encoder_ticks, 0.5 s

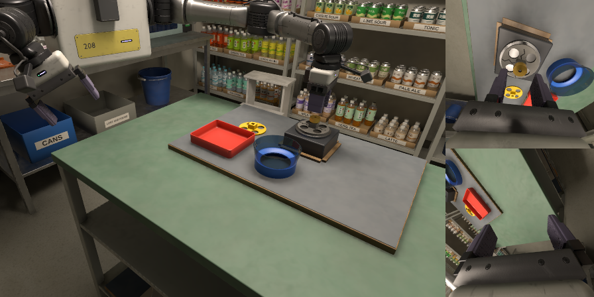R joints 80 68 -74 130 92 -71 79, 420 -235 203, 20 39 -90, -26 -86 -44, 94. L joints 87 33 -87 56 87 -90 -141, 682 317 150, 0 -1 -100, 29 -96 0, 44. Torso joints 379. Base. Camera 1090 -397 468, -64 57 -51, 66 75 2
2957,2827,1204,3533,3092,1240,2951,94,3042,2426,1062,2681,3043,1020,445,44,379,0,0,2048

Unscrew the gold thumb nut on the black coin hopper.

2957,2828,1203,3533,3093,1240,2951,94,3025,2428,1062,2688,3035,1037,450,44,378,0,0,2048
